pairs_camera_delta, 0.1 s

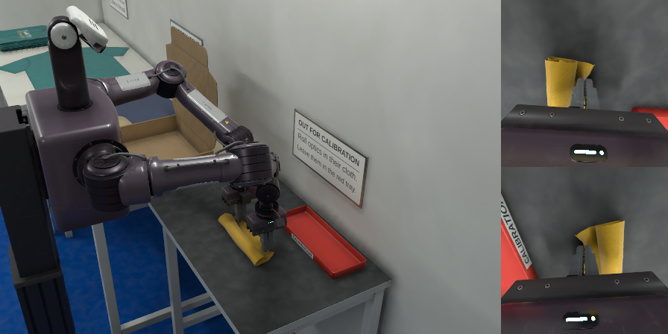R 47 239 1616, 0 86 51, -89 24 -40, 2. L -33 162 1743, 0 86 51, 89 -23 40, 2. Base. Camera 1049, 0 -86 -51

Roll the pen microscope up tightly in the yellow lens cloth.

R: position x=-1 y=-3 z=-3 grip=-2 | L: position x=-2 y=-3 z=-3 rotation rx=+0.0 ry=-0.1 rz=+0.0 grip=-2 | base forward=+0 left=+0 turn_left=+0.0
